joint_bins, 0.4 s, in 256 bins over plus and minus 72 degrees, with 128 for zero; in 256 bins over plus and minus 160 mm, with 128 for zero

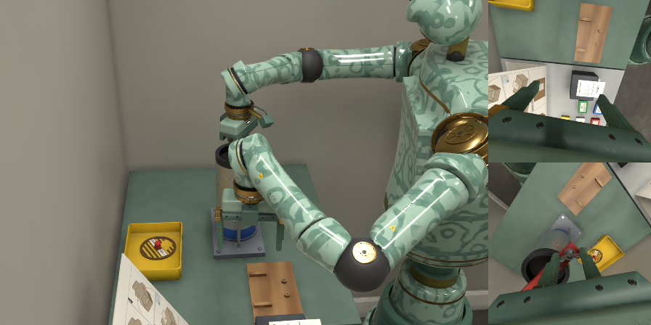R joints 88 9 -75 74 123 -125 -51, 520 -21 297, 0 0 -100, 37 93 0, 38. L joints 65 48 -52 106 127 -139 16, 462 271 269, 0 0 -100, -100 -7 0, 110. Torso joints 371. Base. Camera 372 1229 1043, 9 -85 -52, -99 -11 1

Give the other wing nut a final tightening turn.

133 129 121 128 130 136 176 0 128 128 128 128 128 128 128 255 129 128 128 128
